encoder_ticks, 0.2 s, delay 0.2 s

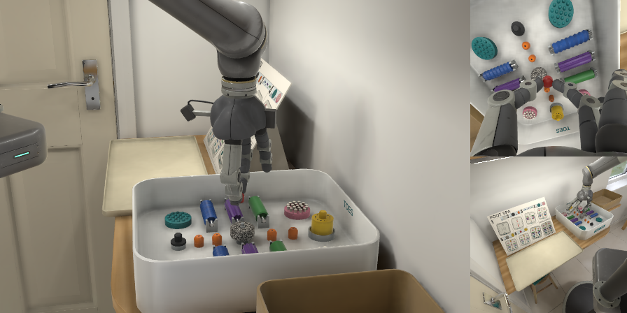R joints -3 35 30 95 -36 65 -89, 575 255 133, -2 2 -100, -36 93 3, 16, tips 0 -22 176, 30 116 165, 0 17 178, -30 110 168. Torso joints 758. Base. Camera 1129 -534 539, -55 77 -34, 81 58 0
2010,2446,2391,3128,1637,2789,1032,16,0,-22,176,30,116,165,0,17,178,-30,110,168,758,0,0,2048

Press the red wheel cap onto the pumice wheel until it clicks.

2016,2472,2374,3111,1627,2774,1031,0,0,-17,175,30,116,165,0,10,175,-30,109,169,758,0,0,2048
